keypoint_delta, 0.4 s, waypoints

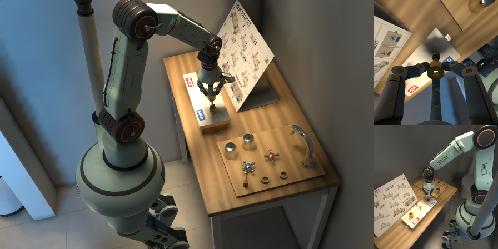R -6 1162 1168, 0 100 0, -88 0 -47, 28, tips 0 -22 145, 19 11 146, -18 11 145. Base. Camera 1323, -7 75 66, 100 9 0

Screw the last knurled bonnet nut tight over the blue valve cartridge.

R502529499485500492511500506t500519491i476484485m523486485 B500500500
